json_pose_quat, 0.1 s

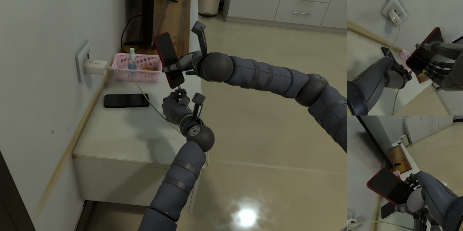R 698 -170 581, 80 28 -53, 29 -95 -5, 72, tips 17 3 125, 20 90 125, 4 90 125, -13 89 122, -28 87 109. L 655 -173 496, 52 -85 -9, -85 -52 8, 0, tips 25 -44 123, 21 -56 127, 4 -46 123, -11 -42 118, -27 -49 109. Camera 156 360 983, 55 -56 -62, -66 -74 9
{"right": {"position": [0.698, -0.170, 0.581], "rotation": [0.096, -0.867, -0.117, -0.476], "gripper": 0.072, "thumb": [0.017, 0.003, 0.125], "index": [0.020, 0.090, 0.125], "middle": [0.004, 0.090, 0.125], "ring": [-0.013, 0.089, 0.122], "little": [-0.028, 0.087, 0.109]}, "left": {"position": [0.655, -0.173, 0.496], "rotation": [0.355, 0.657, -0.335, 0.574], "gripper": 0.000, "thumb": [0.025, -0.044, 0.123], "index": [0.021, -0.056, 0.127], "middle": [0.004, -0.046, 0.123], "ring": [-0.011, -0.042, 0.118], "little": [-0.027, -0.049, 0.109]}}

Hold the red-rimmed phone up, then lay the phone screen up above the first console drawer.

{"right": {"position": [0.697, -0.170, 0.581], "gripper": 0.057, "thumb": [0.020, 0.062, 0.107], "index": [0.020, 0.057, 0.120], "middle": [0.005, 0.071, 0.122], "ring": [-0.012, 0.081, 0.122]}, "left": {"position": [0.656, -0.173, 0.499], "thumb": [0.024, -0.089, 0.088], "index": [0.018, -0.021, 0.108], "middle": [0.006, -0.036, 0.117], "ring": [-0.012, -0.041, 0.118], "little": [-0.027, -0.048, 0.109]}}
